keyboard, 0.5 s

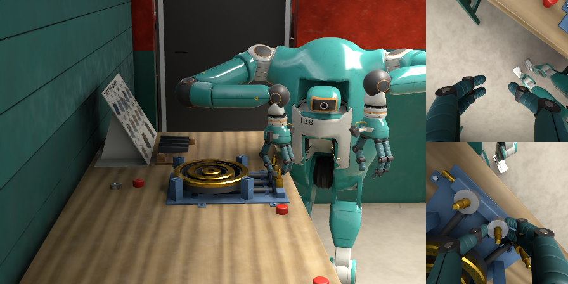R 196 570 1641, 0 100 -1, 75 -1 -66, 26, tips 0 -22 145, 12 21 146, -12 21 146. L 426 491 1422, 0 100 0, -49 0 87, 38, tips 0 28 145, 12 -27 147, -12 -27 146. Base. Camera 628, 0 28 96, 100 0 0

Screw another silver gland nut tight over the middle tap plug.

R> e37 x15 thumb 0 5 -3 index 0 -4 -2 middle 0 -5 -2
